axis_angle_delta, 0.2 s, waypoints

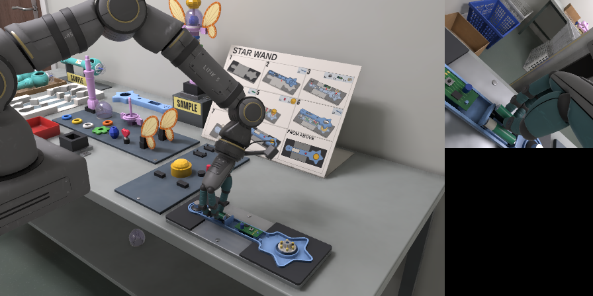R 353 -264 32, 0 0 -100, -100 8 0, 5, tips 13 30 104, 21 47 106, 5 48 105. Base. Camera -223 -732 527, 71 56 -43, 62 -79 0

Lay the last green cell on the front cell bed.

position: 0.0 0.0 0.0; gripper: 0.0; thumb: 0.1 0.6 -0.2; index: -0.1 -0.4 -0.1; middle: 0.0 -0.2 -0.1
base: 0.0 0.0 0.0
